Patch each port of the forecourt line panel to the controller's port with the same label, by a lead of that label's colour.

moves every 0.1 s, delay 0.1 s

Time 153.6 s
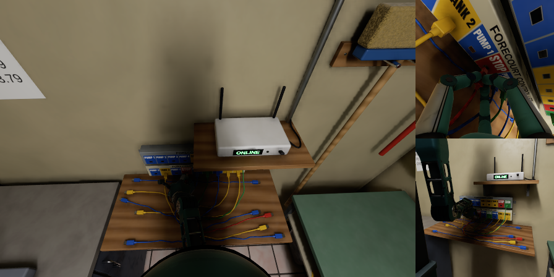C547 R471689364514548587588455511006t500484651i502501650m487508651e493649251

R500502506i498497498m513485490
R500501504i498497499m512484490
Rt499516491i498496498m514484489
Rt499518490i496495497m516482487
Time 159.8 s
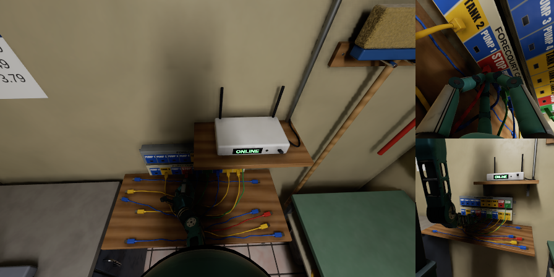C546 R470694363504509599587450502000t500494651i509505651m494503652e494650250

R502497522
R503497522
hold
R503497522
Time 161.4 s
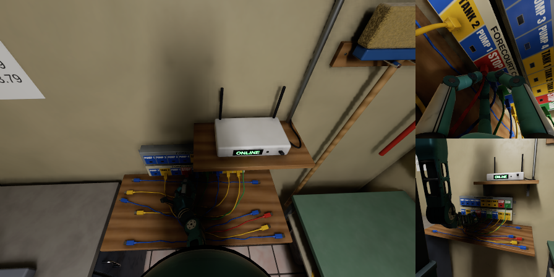C547 R471692359504508600587450500015t500483652i514508652m487507652e495650244

R500502489t500499500i502501501m493504501
R500500490500499500500t500497500i503502500m492504500
R499496491499497500500
R496489487497493500500
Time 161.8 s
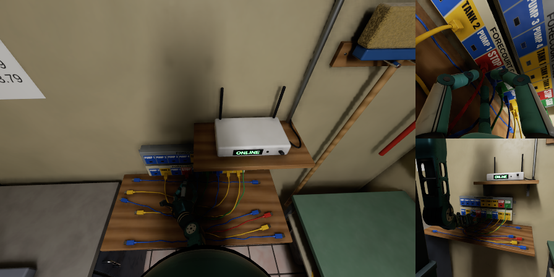C547 R471691356504509600587450501031t500478652i519511653m477513652e496650240

R492483482495489500500
R490484480493486500500m502499501
R488487481492484499500m504498500
R486491482492482498500m504498500
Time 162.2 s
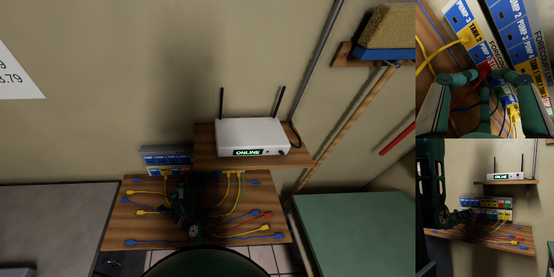C547 R467685349487517598585451519035t500476652i521512653m476514653e496649233

R485495481492482498500
R484498480492482498500
R483500478492483497500
R482502476492483496500
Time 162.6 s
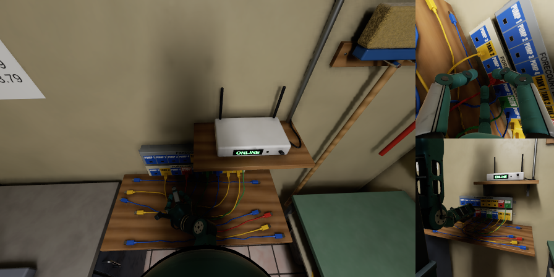C547 R460683340464529589575452545032t500476652i521512653m479512652e495649231

R482504474492483496500
R481506472493482496500
R481508471493482495500
R481509471493482494500
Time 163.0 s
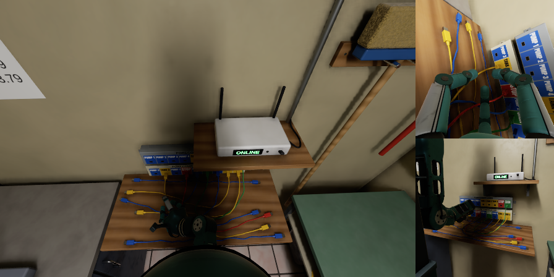C547 R452685329447540574559454567032t500476652i521512653m479512652e495649232

R481509471494482494500
R481509471494482494500
R482509472494483494500
R482509473495483494500
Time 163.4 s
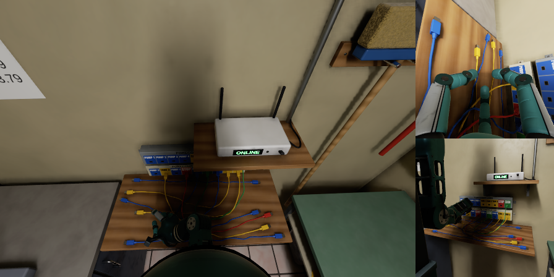C547 R444688316434551555536457583032t500476652i521512653m479512652e496649233

R482509475495482493500
R481508477496482493500
R481508479496482492500
R480510481496483493500
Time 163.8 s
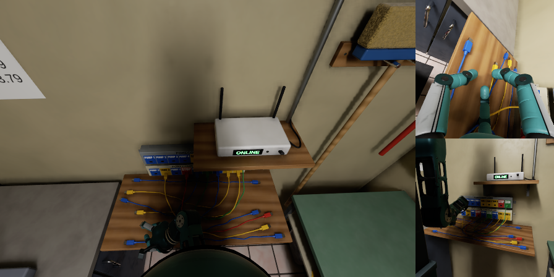C547 R436692305428561535510460591032t500476652i521512653m479512652e497650237

R481511484497485493500
R485510489498489495500
R491507495499494498500
R496504498
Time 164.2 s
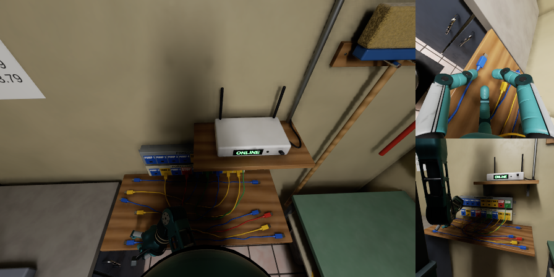C547 R429696299429568519490463592032t500476652i521512653m479512652e495650244

R499502500500499500500
hold
hold
R498501500
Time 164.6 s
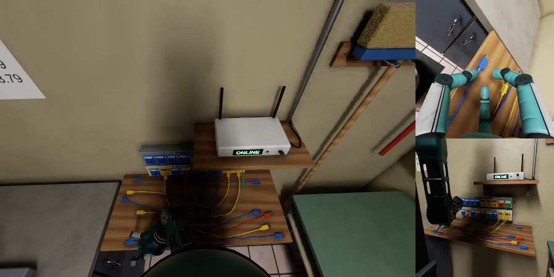C547 R428696299429568518488464592032t500476652i521512653m479512652e494650245

R495503500
R487506500500499500500
R480509500
R477511501
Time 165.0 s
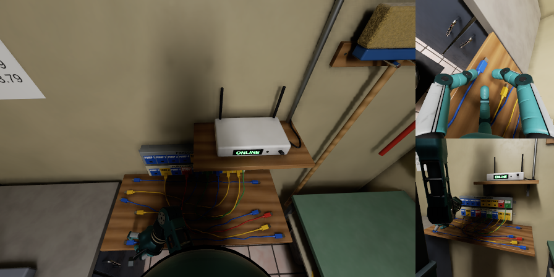C547 R425697299429568517488463592032t500476652i521512653m479512652e494650246

R480512501500499500500
R488512501
R494511500
R498509500
